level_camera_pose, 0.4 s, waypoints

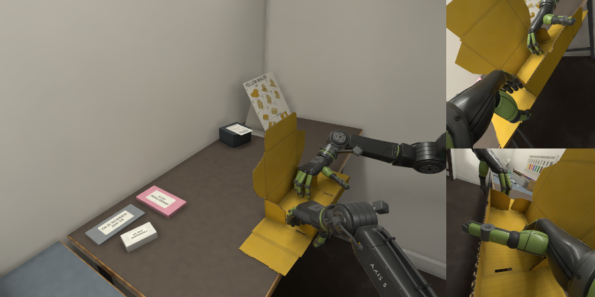R 285 583 745, -14 91 -38, -87 -30 -39, 49, tips 115 9 67, 22 67 126, 4 80 126, -13 81 121, -34 57 109. L 213 550 541, -6 98 19, 33 19 -92, 55, tips 15 -12 124, 21 -81 125, 4 -82 125, -13 -82 122, -28 -85 109. Base. Camera 1396, -2 46 89, 100 4 0
R571646436486591462413470461049t500500500i500500500m500500500r500500500l500500500 L553637385494598519533519408055t500500500i500500500m500500500r500500500l500500500 B500500500

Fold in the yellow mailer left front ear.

R572649436485591462413470461052t492498515i500500499m500500499l500499500 L557638391499598517508517402056i500499500m500501500l500499500
